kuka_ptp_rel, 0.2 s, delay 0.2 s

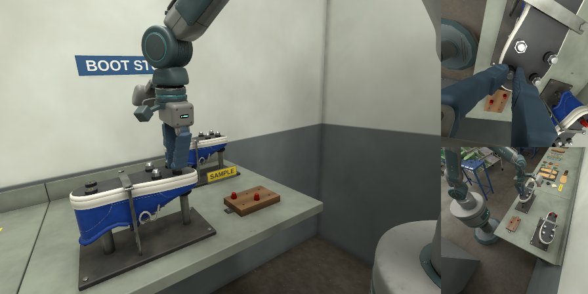R joints -21 21 105 -5 47 120, 544 177 193, 14 -1 -99, 98 -11 14, 12. Torso joints 135. Camera 88 420 353, 74 -63 -25, -66 -75 -7

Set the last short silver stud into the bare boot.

PTP_REL {A1 -0.27, A2 0.66, A3 -1.03, A4 -0.70, A5 1.99, A6 11.46}
GRIP(9.9)
